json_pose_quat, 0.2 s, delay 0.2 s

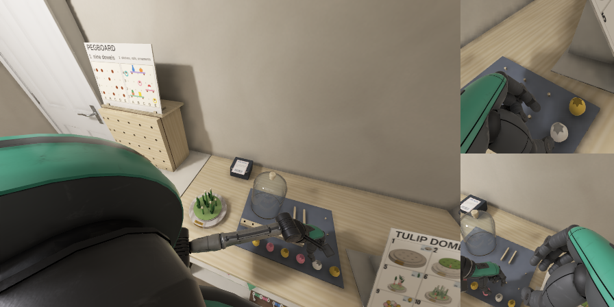R 421 -161 480, -18 38 -91, 91 42 -1, 30, tips 15 24 125, 21 69 126, 4 70 125, -12 70 122, -28 72 109. L 431 -30 93, -7 -41 -91, -99 17 -1, 23, tips 15 -20 125, 15 -73 126, 7 -43 74, -10 -40 66, -21 -39 60. Base. Head 42 38. Camera 66 57 717, 58 53 -62, 67 -74 0
{"right": {"position": [0.421, -0.161, 0.480], "rotation": [0.183, -0.526, -0.823, -0.113], "gripper": 0.030, "thumb": [0.015, 0.024, 0.125], "index": [0.021, 0.069, 0.126], "middle": [0.004, 0.070, 0.125], "ring": [-0.012, 0.070, 0.122], "little": [-0.028, 0.072, 0.109]}, "left": {"position": [0.431, -0.030, 0.093], "rotation": [0.161, 0.628, -0.748, 0.139], "gripper": 0.023, "thumb": [0.015, -0.020, 0.125], "index": [0.015, -0.073, 0.126], "middle": [0.007, -0.043, 0.074], "ring": [-0.010, -0.040, 0.066], "little": [-0.021, -0.039, 0.060]}, "base": [0.000, 0.000, 0.000], "head": [0.733, 0.665]}

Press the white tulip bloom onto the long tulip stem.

{"right": {"position": [0.420, -0.161, 0.480], "middle": [0.004, 0.069, 0.125]}, "left": {"position": [0.431, -0.032, 0.086], "rotation": [0.165, 0.628, -0.747, 0.139], "index": [0.015, -0.073, 0.125], "middle": [0.007, -0.044, 0.074]}}
